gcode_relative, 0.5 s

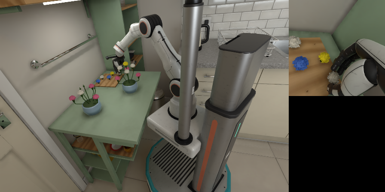R 801 -43 48, 3 0 -100, 96 -28 3, 34, tips 21 37 177, 34 93 178, 9 92 178, -14 57 94, -30 56 84. Base. Camera -313 560 633, 64 -50 -58, -67 -74 -11

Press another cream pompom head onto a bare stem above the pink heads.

G91 G1 X0.0 Y0.0 Z0.0 A0.0 B0.0 C0.0 S14.6
M100 (thumb) 1.7 18.2 -4.6
M100 (index) -1.0 -10.5 -2.6
M100 (middle) 0.1 -6.6 -3.7
M100 (ring) 0.2 -0.2 -6.8
M100 (little) 1.1 0.8 -6.3
